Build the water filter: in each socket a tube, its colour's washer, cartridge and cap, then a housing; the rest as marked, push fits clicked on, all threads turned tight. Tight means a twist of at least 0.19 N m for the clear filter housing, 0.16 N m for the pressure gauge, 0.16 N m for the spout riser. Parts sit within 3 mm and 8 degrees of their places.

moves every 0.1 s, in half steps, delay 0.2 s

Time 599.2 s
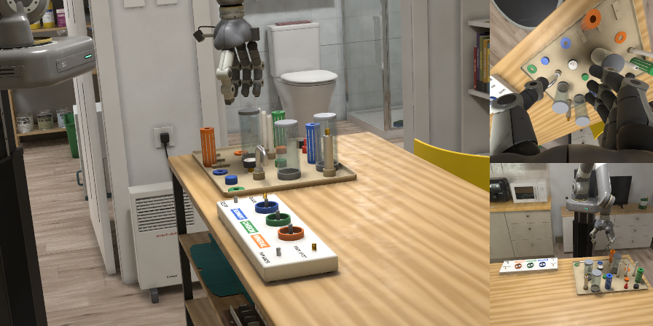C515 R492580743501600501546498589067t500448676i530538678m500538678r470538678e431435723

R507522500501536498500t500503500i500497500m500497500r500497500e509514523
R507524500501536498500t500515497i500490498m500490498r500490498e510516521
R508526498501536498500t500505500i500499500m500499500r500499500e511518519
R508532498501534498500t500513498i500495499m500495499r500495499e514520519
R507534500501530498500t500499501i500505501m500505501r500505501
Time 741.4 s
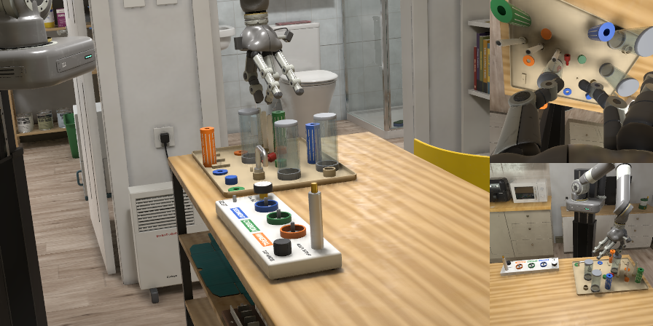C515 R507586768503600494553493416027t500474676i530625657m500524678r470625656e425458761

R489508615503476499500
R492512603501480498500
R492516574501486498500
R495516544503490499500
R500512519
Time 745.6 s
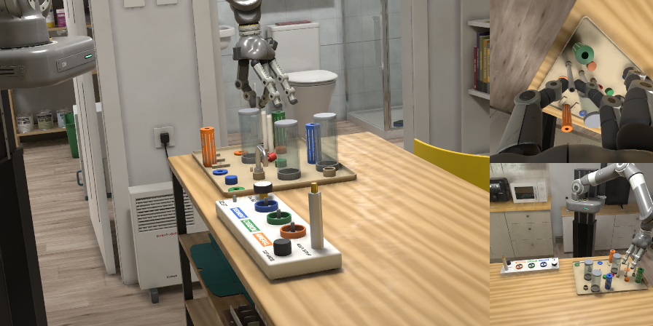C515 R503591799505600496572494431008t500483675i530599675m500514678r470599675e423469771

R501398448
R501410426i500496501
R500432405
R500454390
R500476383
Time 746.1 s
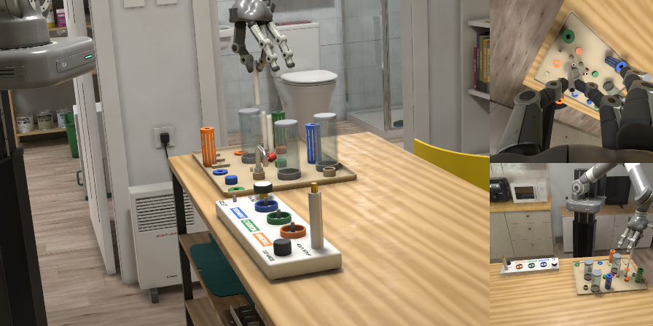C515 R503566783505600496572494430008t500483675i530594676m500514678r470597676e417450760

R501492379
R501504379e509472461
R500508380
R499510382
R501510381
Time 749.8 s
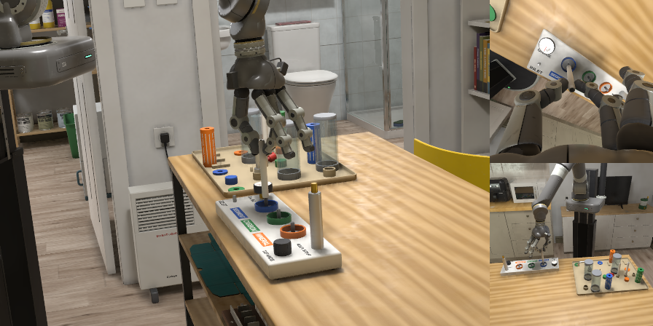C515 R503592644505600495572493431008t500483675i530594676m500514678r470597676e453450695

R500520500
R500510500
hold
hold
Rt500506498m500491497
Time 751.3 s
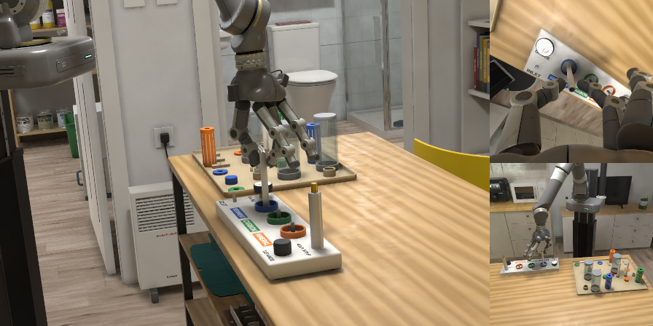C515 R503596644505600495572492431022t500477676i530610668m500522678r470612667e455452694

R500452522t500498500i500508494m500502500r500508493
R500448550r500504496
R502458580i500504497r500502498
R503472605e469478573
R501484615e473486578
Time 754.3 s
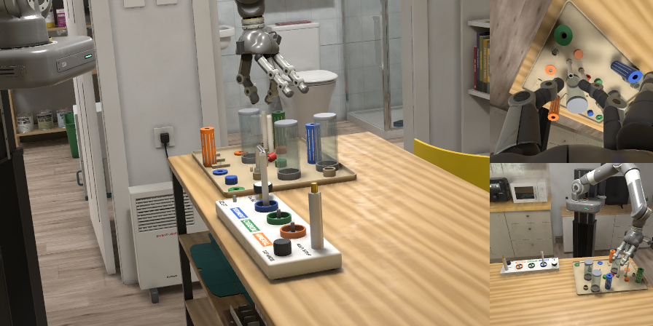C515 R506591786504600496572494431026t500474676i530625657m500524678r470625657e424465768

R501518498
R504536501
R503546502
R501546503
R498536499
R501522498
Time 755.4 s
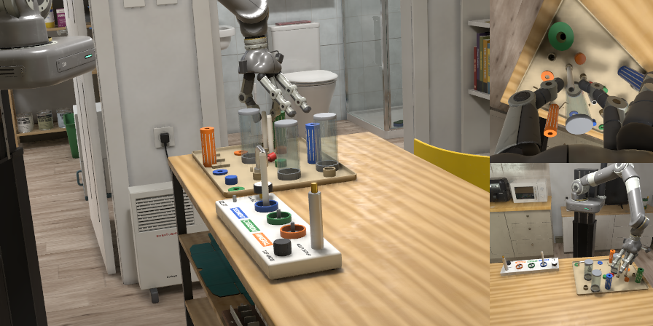C515 R507603786504600496572494431026t500474676i530625657m500524678r470625657e429473769

Rm500495500
Rt500505500m500495500
Rt500505500m500495500
Rm500495500
Rt500505500m500495500
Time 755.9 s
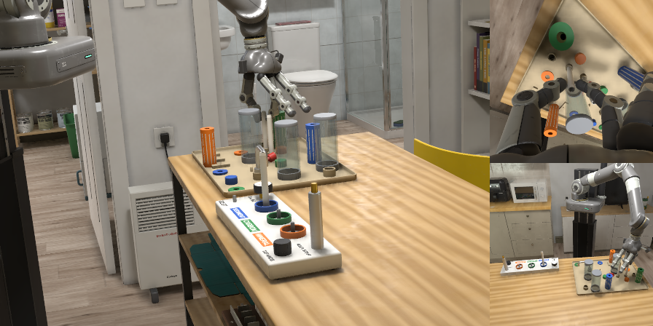C515 R507603786504600496572494431013t500481676i530625657m500517678r470625657e428473769

Rt500501500m500497499
Rt500504498i500497503m500493496r500497502
Rt500507497i500493506m500488494r500493506
Rt500508496i500493506m500487494r500493506
Rt500508497i500492506r500492506
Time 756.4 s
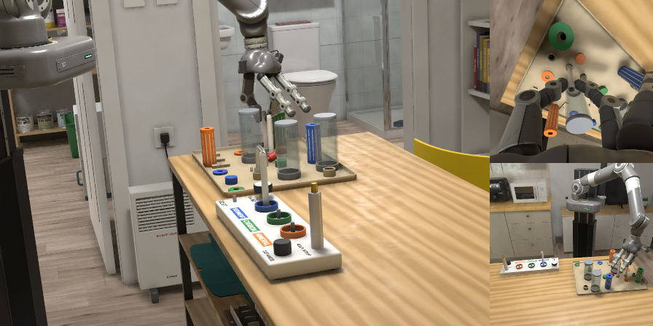C515 R507603786504600496572494431008t500483676i530622660m500514677r470622659e428473769

Ri500492506m500488496r500492506
Ri500492506r500492506
Ri500492505r500492505
R500496500i500492505r500492505
R500482500i500493504r500492505
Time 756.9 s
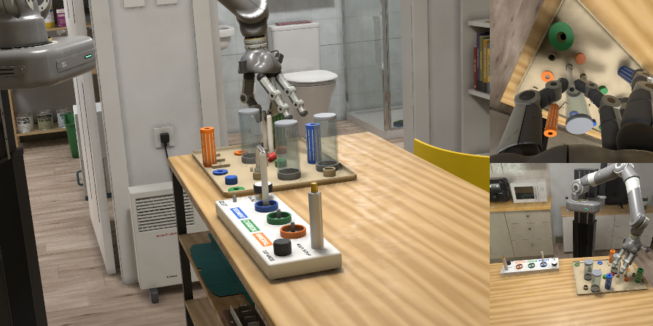C515 R507603786504600496572494431008t500483675i530610669m500514678r470610669e429473769

R498462499i500493504r500492505e484480499
R499440497
R499424494i500495502m500488495r500497501
R501404484
R501392469i500496501r500499500
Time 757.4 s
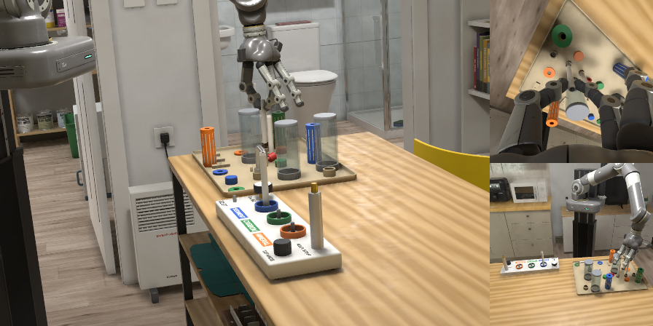C515 R506591786505600496572494431008t500483675i530600674m500514678r470599675e425465768

R501394448i500496502r500497501
R501406426
R501426407r500496501
R504444392e491450451
R503464382e499460454
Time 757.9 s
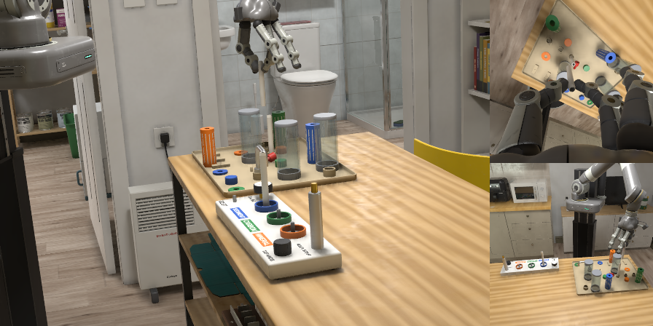C515 R507565770505600496572494431008t500483675i530595676m500514678r470595676e419447755

R502480380e506466451
R502492377e511474450
R502498377e515478452
R501500379e518482454
R501500379e518484454
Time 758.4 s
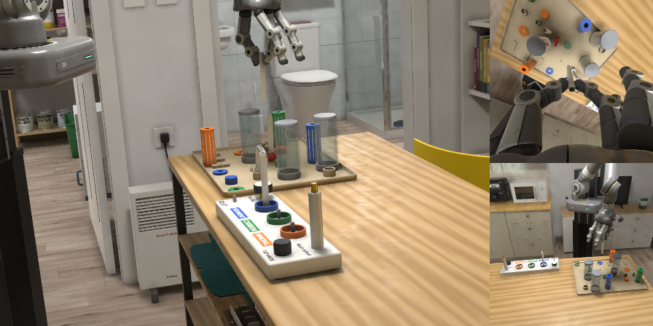C515 R507559736505600496573494431008t500483675i530594677m500514678r470594676e420437741

R501500379e521488454
R502500377e524492453
R502500377e525494454
R502498380e526498453
R502498380e527500451
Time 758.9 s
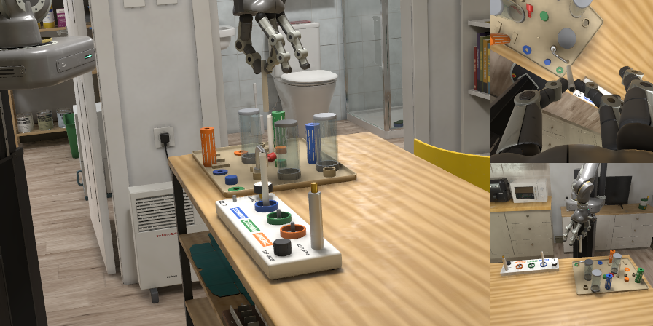C515 R508559702504600496573494431008t500483675i530594677m500514678r470594676e427434728

R502500377e530504450
R502500377e530506450
R501500379e531510449
R501502379500500500500e533512445
R501504379e536518445
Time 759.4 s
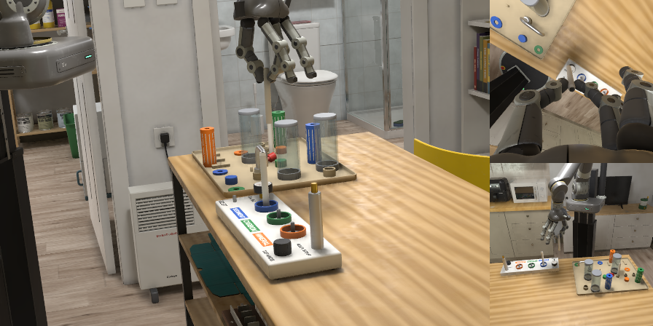C515 R508559669504600496573494431008t500483675i530594677m500514678r470594676e435435714

R501512379
R501524381
R504542388
R502560398
R502578425
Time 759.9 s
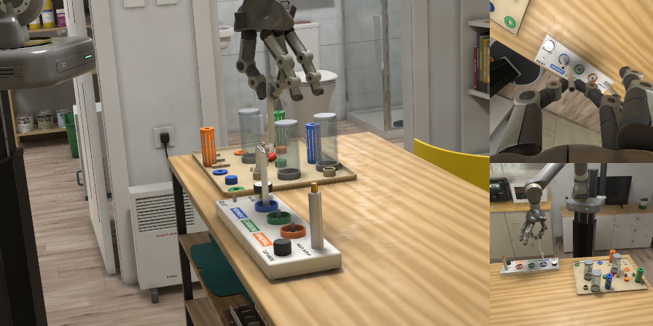C515 R509565636504600497573495432008t500483675i530594677m500514678r470594676e447443696

R500584450
R501562477
R501536496
R499522502
R500522500
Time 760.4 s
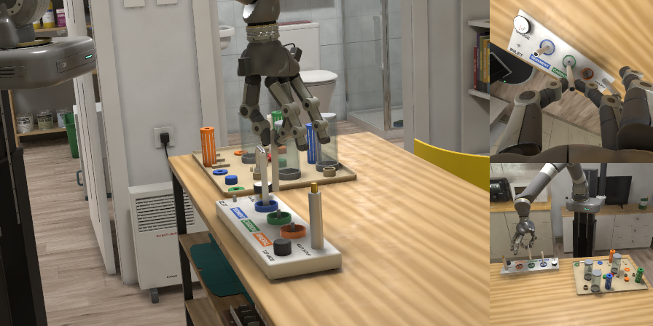C515 R509583623504600497573495431008t500483675i530594677m500514678r470594676e455454686

R501514498
R500504500
hold
hold
R500512500497500498500
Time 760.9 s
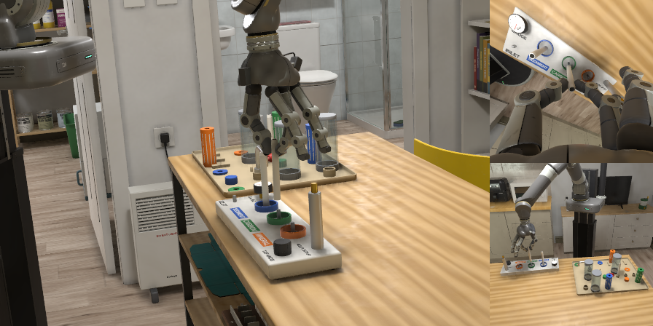C515 R509585623504600496573494431008t500483675i530594677m500514678r470594676e456455685

R499524502
R496526502498500499500
R498524499e509512501
R500524500e510514499
R502526501e509514497
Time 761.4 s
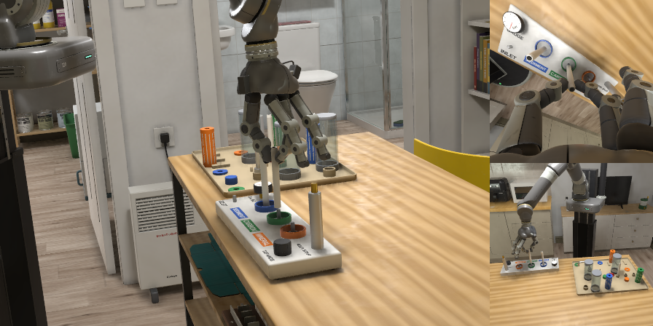C515 R509591623505600495572492432008t500483675i530594677m500514678r470594676e458457685

R500526500e508514496
R500520500
R500510500
hold
hold
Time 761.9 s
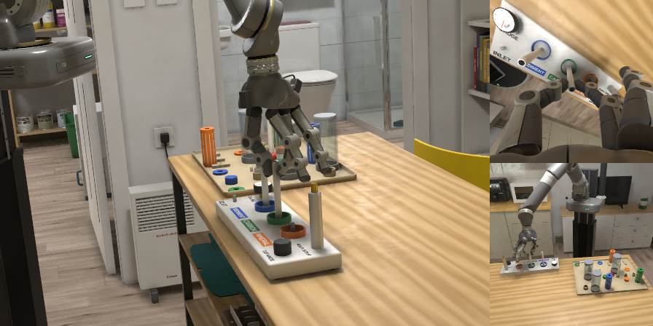C515 R509596623505600495573492432008t500483675i530594677m500514678r470594676e460461684

Rt500504499m500494498
R500498500t500501500m500499500
Rt500498500m500501500
Rt500497500m500503500
Rt500496499m500503499
Rt500494500i500509496m500506500r500509496
Rt500496500i500517491r500519490
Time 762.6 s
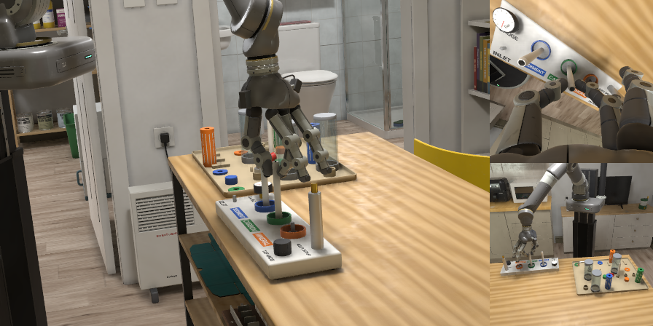C515 R509596623506600495573492432013t500481676i530594677m500516678r470594676e460461684

Ri500518489m500504500r500518490
Rt500498500i500515490r500516490
R499486502i500514490r500512491
R499466502i500511491m500501500r500510492
R500450522500502500500t500498500m500502500
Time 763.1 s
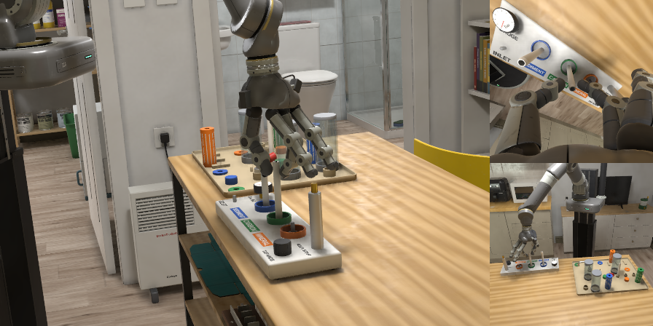C515 R509596623505600495573492432023t500476676i530615665m500522678r470616664e459460685

R501444553500504500500r500504497
R501452589500506500500
R500466613500506500500i500501499
R501482623499506502500e476476587
R501490625501508503500e478486588
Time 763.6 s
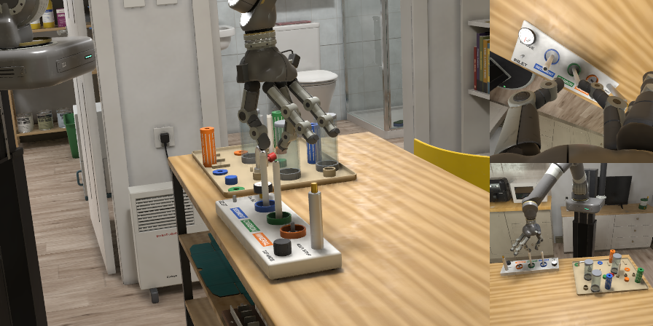C515 R509583638506600494570492429027t500474676i530624657m500524678r470625657e452449698

R502496628502510501500e477490583
R500498627502510501500
R501500625502510501500
R501502625502510501500
R501500625502510501500
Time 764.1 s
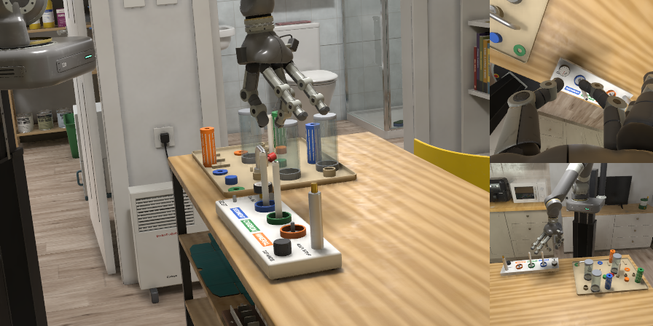C515 R509581672505600494563492423027t500474676i530624657m500524678r470625657e445446721

R500500627501512503500
R501500625502512501500e468514577
R502500628500510500500e466516573
R501500625500510500500e467518565
R501500625502510501500e469520561
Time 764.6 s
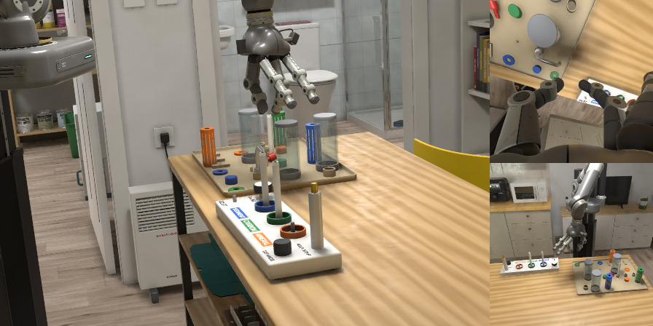C515 R509581707504600494554493416027t500474676i530624657m500524678r470625657e436448742

R501500625502510501500e470524560
R501502625502510501500
R500506627503510499500
R501508625501508498500
R501516618500506500500
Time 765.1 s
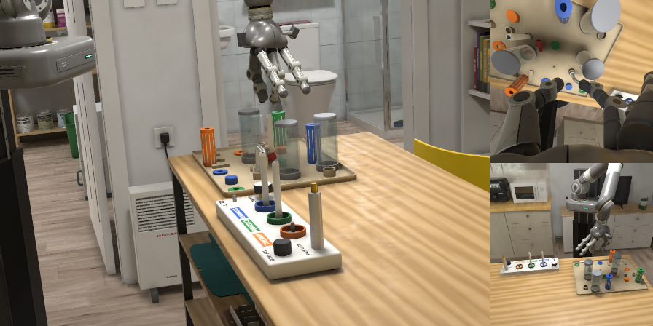C515 R510581743503600494546493411027t500474676i530624657m500524678r470625657e427455758

R501526611502506501500
R500532584
R499530549503502499500
R501522520501502498500
R501514506e499514509
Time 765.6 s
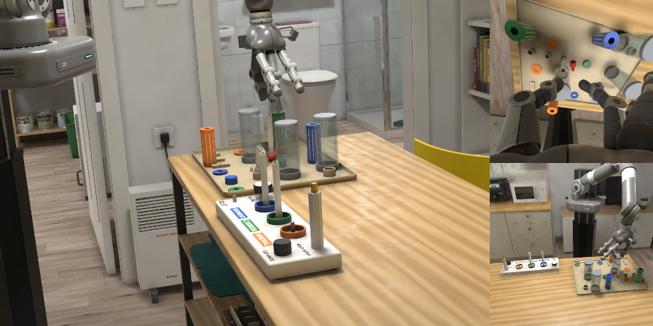C515 R510588771502600494541493409027t500474676i530624657m500524678r470625657e425467768

R500510500
hold
hold
hold
R500502500
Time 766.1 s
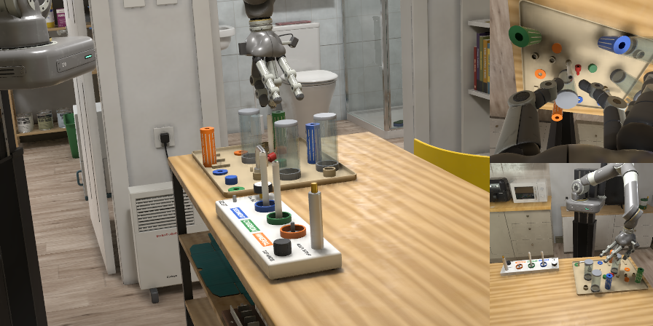C515 R510591773503600494540493409027t500474676i530624657m500524678r470625657e425469769

R500518500
R500534500
R500544500
R501546498
R501536498
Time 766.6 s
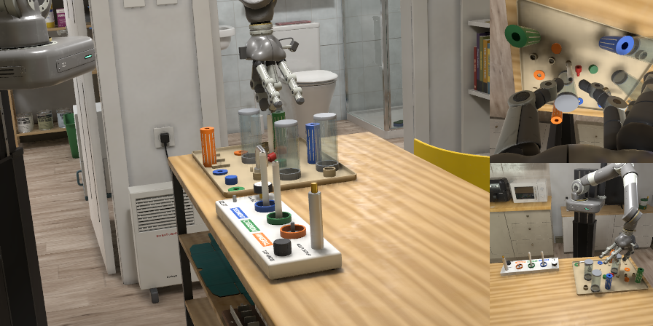C515 R510596773502600494540493409027t500474676i530624657m500524678r470625657e427472770

R498524499
R497512501
hold
hold
Rt500504500m500496500
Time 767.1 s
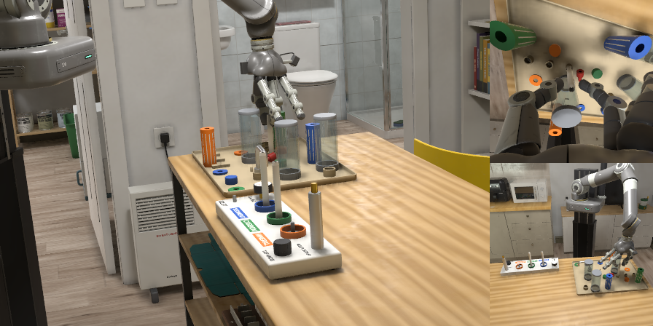C515 R510603773503600494540493409027t500474676i530624657m500524678r470625657e429476771

Rm500495500
Rt500504500
Rt500504500m500495500
Rt500504500m500495500
Rt500504500m500495500
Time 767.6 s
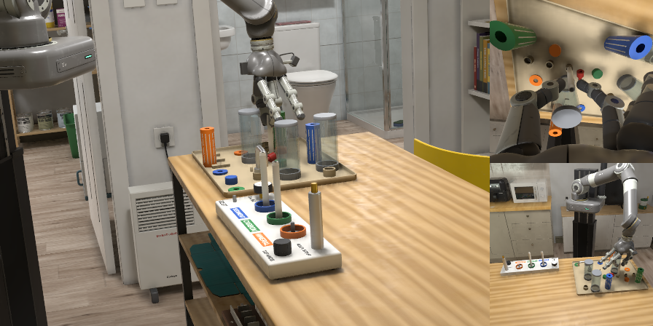C515 R510603773503600494540493409018t500478676i530624657m500519678r470625657e429476771

Rt500504500m500495500
Rt500504500m500495500
Rt500501500m500498499
Rt500503499i500497503m500493497r500498502
Rt500507497i500493506m500488494r500494505
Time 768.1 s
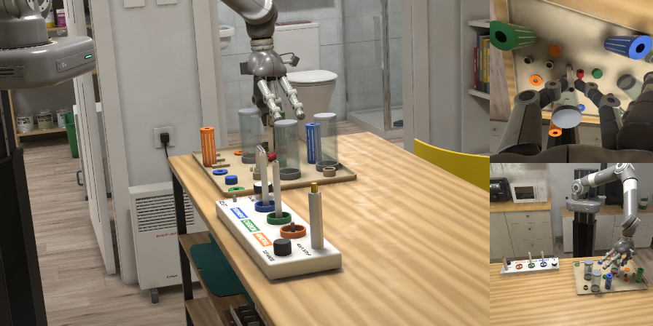C515 R510603773503600494540493409010t500482676i530624657m500514679r470625657e428476771

Ri500493506m500487495r500491508
Rt500509497i500492506r500492507
Ri500492506r500492506
Ri500492506r500492505
Rt500508497i500492505m500487495r500495504
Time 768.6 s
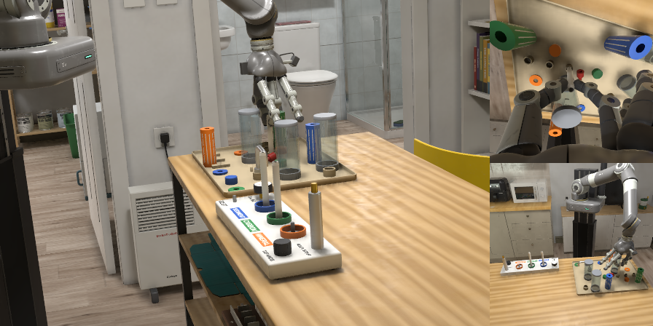C515 R510603773503600494540493409008t500483676i530615665m500513678r470614666e429476771

Ri500492505
R501496498i500492505
R501480498i500492505r500501499
R500460500i500493504r500499500
R498438499r500498501
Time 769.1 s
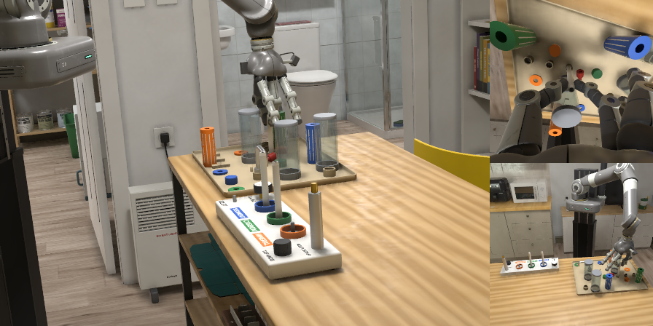C515 R510602773503600494540493409008t500483676i530602673m500513678r470608670e428475770

R499420494r500495503
R502400479i500498501r500494503e476444482
R501388465e475436472
R501392443e480434461
R502406420i500499500r500496502e488438456
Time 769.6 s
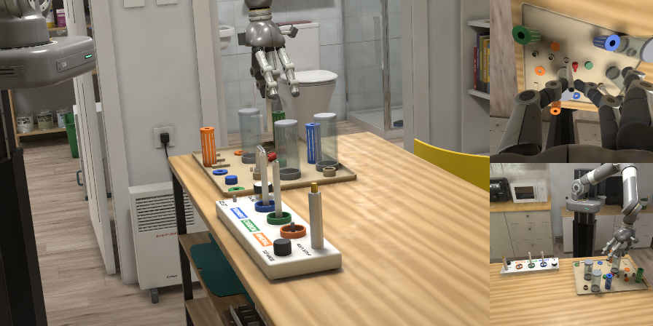C515 R510578769503600494540494409008t500483676i530598676m500513678r470601674e422460766

R505428398e497446453
R504450385
R504470378i500498500r500497501
R503484375
R504494373
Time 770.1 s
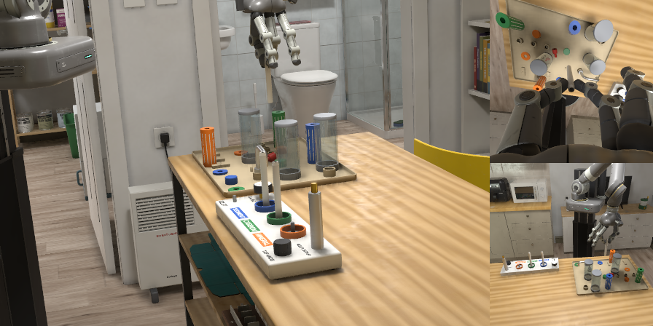C515 R511560741503600494540494409008t500483676i530596676m500513678r470597676e421445752

R502498372
R502500372e530490455
R503500375e531494456
R503498375e533496453
R504500373
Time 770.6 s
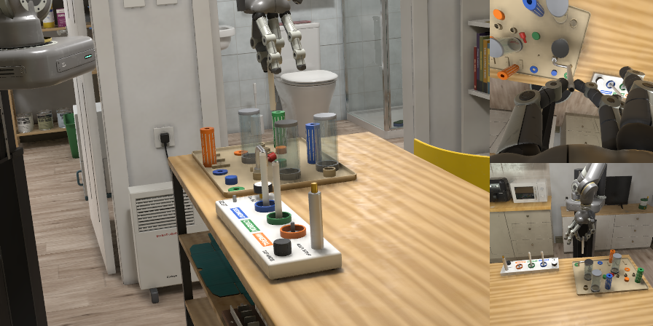C515 R512559706503600495540494409008t500483676i530594676m500513678r470595676e429441738

R504500373
R504500373
R501500374
R503500375
R504498373e537516440
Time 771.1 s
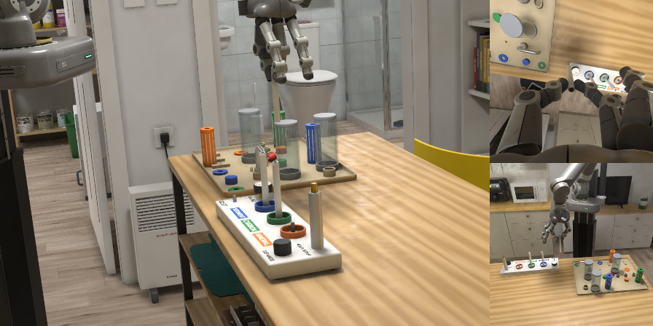C515 R513559671502600495540494409008t500483676i530594676m500513678r470595676e439441722

R502498372e538520439
R503500375
R503504375
R502512377
R504522378
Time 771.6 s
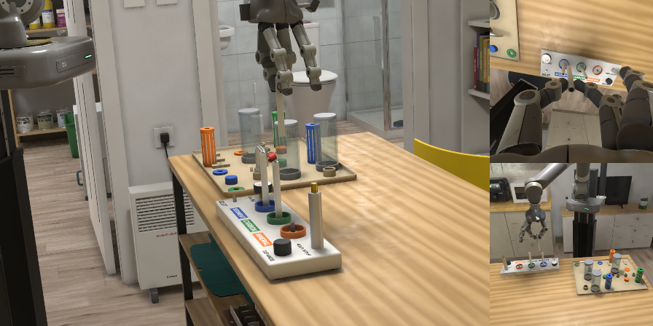C515 R514560636502600495540494409008t500483676i530594676m500513678r470595676e450447703

R504540385
R503558394
R502578417e535564439
R502586446
R501566472
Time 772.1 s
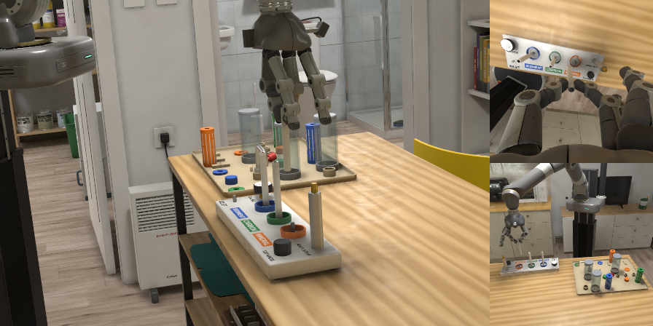C515 R514573606502600495540495409008t500483676i530594676m500513678r470595676e460461682

R501538491
R500520500
R501514503
R502512501
R500510500
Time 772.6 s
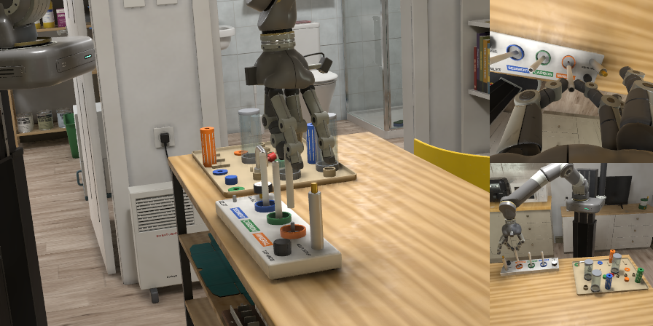C515 R514584602502600494540494409008t500483676i530594676m500513678r470595676e463468677

R499506502
hold
hold
hold
R500510500
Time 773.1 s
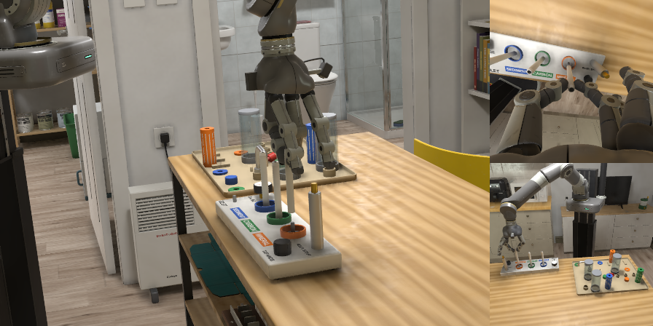C515 R514586603503600494540494409008t500483676i530594676m500513678r470595676e463469677

R499522502498500499500
R499526502
R501524503
R500524500
R500526500
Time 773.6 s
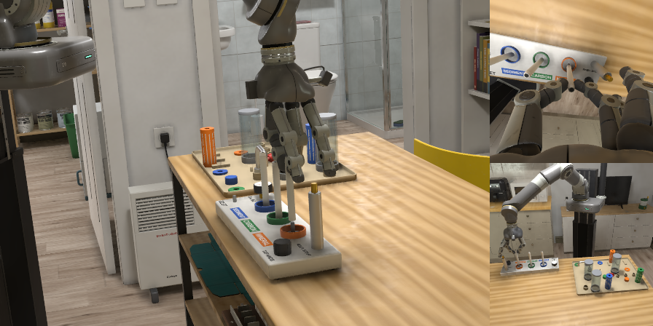C515 R514591603503600493540493409008t500483676i530594676m500513678r470595676e464471677

R500524500
R498520499
R498512499
hold
hold
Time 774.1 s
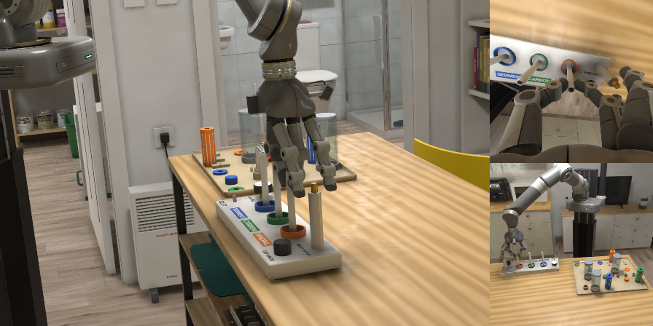C515 R514596603503600493540493409008t500483676i530594676m500513678r470595676e465474676

Rt500506498m500491497r500499500
R500498500t500502499m500497499r500499500
Rt500499500m500501500r500501500
Rt500498500m500502500r500501500
Rt500497500m500503500
Rt500496500m500504500
Rt500494500i500513493m500506500r500514492
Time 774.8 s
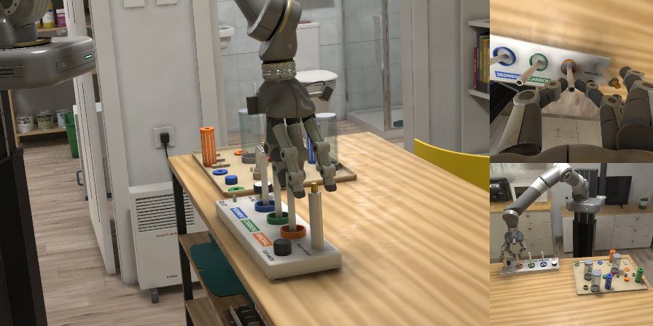C515 R514596603503600493540493409012t500481676i530594676m500516678r470596676e465474676

Rt500496500i500517491r500517491
Ri500521488r500516490
R500492500i500514491r500515489
R500478500i500511492r500512490
R500464500i500508493r500509492
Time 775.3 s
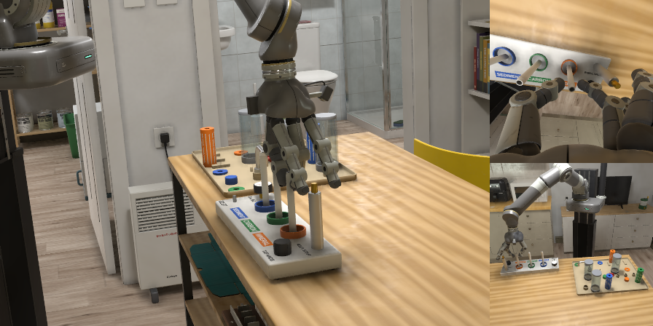C515 R514596603503600493540493409023t500476676i530616664m500522678r470615665e465473676

R500452500i500506495r500505496
R500452500i500504497
R499462502
R500478500
R500492500
